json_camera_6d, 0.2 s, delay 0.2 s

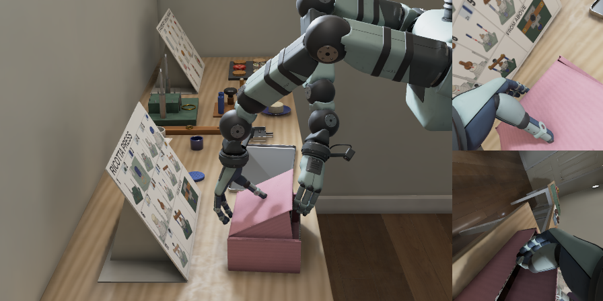R 175 131 1478, -30 87 39, -9 38 -92, 6, tips 13 30 105, 18 49 105, 3 48 105, -10 48 101. L 41 127 1491, 56 78 27, 82 -49 -29, 81, tips 13 13 103, 17 -80 106, 4 -89 106, -10 -90 102. Base. Camera 1638, -2 -92 -39
{"right": {"position": [0.175, 0.131, 1.478], "rotation": [0.951, 0.307, 0.038, -0.087, 0.384, -0.919], "gripper": 0.006, "thumb": [0.013, 0.030, 0.105], "index": [0.018, 0.049, 0.105], "middle": [0.003, 0.048, 0.105], "ring": [-0.010, 0.048, 0.101]}, "left": {"position": [0.041, 0.127, 1.491], "rotation": [0.087, -0.387, 0.918, 0.822, -0.493, -0.286], "gripper": 0.081, "thumb": [0.013, 0.013, 0.103], "index": [0.017, -0.080, 0.106], "middle": [0.004, -0.089, 0.106], "ring": [-0.010, -0.090, 0.102]}, "base": [0.000, 0.000, 0.000]}

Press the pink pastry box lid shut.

{"right": {"position": [0.215, 0.100, 1.499], "rotation": [0.974, 0.226, -0.001, -0.080, 0.341, -0.937], "gripper": 0.011, "thumb": [0.013, 0.027, 0.105], "index": [0.018, 0.052, 0.105], "middle": [0.003, 0.051, 0.105], "ring": [-0.010, 0.052, 0.102]}, "left": {"position": [0.045, 0.136, 1.493], "rotation": [0.088, -0.384, 0.919, 0.902, -0.361, -0.237], "gripper": 0.068, "thumb": [0.013, 0.007, 0.104], "index": [0.016, -0.080, 0.106], "middle": [0.004, -0.089, 0.105], "ring": [-0.010, -0.090, 0.102]}, "base": [0.000, 0.000, 0.000]}
